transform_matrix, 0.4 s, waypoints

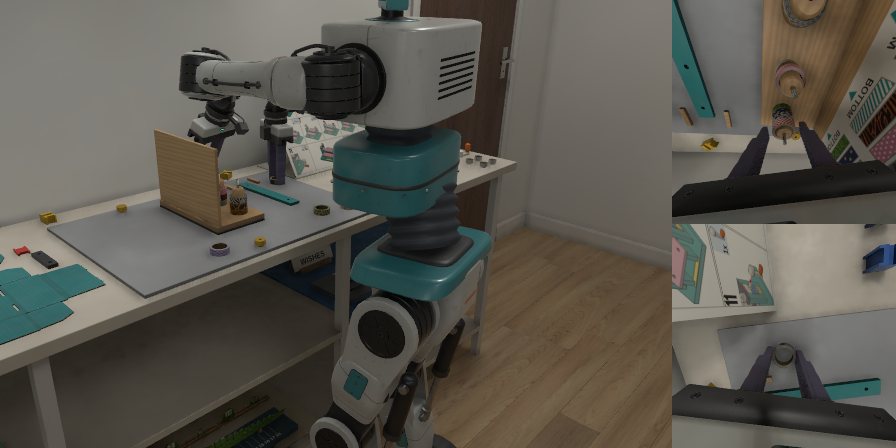R 567 -286 823, 0 0 -100, -89 46 0, 41. L 630 -34 892, 42 2 -91, -5 100 0, 56. Base. Camera -456 1039 1359, 49 -79 -38, -85 -53 2
right matrix: -0.464 -0.886 0.005 0.567 -0.886 0.464 0.002 -0.286 -0.004 -0.003 -1.000 0.823; gripper: 0.041
left matrix: -0.904 -0.049 0.424 0.630 -0.043 0.999 0.024 -0.034 -0.425 0.004 -0.905 0.892; gripper: 0.056
base: 0.000 0.000 0.000

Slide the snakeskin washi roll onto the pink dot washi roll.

right matrix: -0.464 -0.886 0.005 0.567 -0.886 0.464 0.002 -0.286 -0.004 -0.003 -1.000 0.824; gripper: 0.036
left matrix: -0.905 -0.011 0.425 0.620 -0.008 1.000 0.008 -0.037 -0.425 0.004 -0.905 0.927
